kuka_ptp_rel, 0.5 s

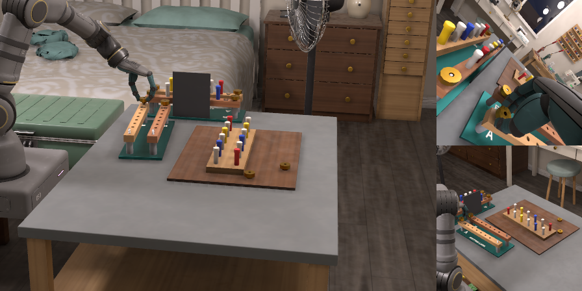R joints -24 15 45 108 -63 64 105, 349 338 85, 14 -1 -99, 98 -10 14, 19, tips 13 22 104, 17 54 105, 3 54 105. Torso joints 367. Base. Camera 834 -1588 662, -13 93 -34, 99 15 2

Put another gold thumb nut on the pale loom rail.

PTP_REL {A1 1.23, A2 -0.41, A3 0.33, A4 -0.39, A5 2.64, A6 -0.92, A7 -2.23}
GRIP(3.9)
SET_thumb({thumb_x -0.3, thumb_y -3.4, thumb_z 0.7})
SET_index({index_x 0.4, index_y 2.2, index_z 0.5})
